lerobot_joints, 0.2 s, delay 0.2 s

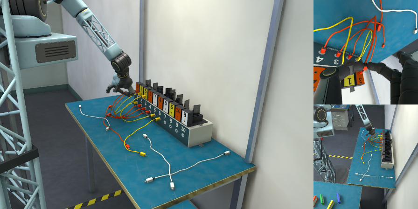R joints -47 79 -41 110 -41 -57 -14, 717 205 962, 43 37 -82, -29 92 26, 6, tips 0 -16 158, 30 95 176, 0 13 160, -30 94 176. Torso joints 843. Camera -370 -868 1493, 74 56 -37, 61 -79 4
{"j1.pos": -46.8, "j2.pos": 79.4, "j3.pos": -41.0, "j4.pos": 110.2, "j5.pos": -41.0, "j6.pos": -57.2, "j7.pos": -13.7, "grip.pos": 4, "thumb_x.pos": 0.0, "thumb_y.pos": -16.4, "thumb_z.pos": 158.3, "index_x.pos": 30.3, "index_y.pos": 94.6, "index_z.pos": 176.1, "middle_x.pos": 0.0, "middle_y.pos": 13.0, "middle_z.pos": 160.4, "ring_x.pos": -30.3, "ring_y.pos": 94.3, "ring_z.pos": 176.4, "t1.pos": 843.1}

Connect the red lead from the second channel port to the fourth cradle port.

{"j1.pos": -43.8, "j2.pos": 80.3, "j3.pos": -38.1, "j4.pos": 112.4, "j5.pos": -29.7, "j6.pos": -52.0, "j7.pos": -8.8, "grip.pos": 0, "thumb_x.pos": 0.0, "thumb_y.pos": -8.4, "thumb_z.pos": 153.2, "index_x.pos": 30.3, "index_y.pos": 94.7, "index_z.pos": 176.0, "middle_x.pos": 0.0, "middle_y.pos": 1.0, "middle_z.pos": 153.4, "ring_x.pos": -30.3, "ring_y.pos": 94.2, "ring_z.pos": 176.5, "t1.pos": 841.6}
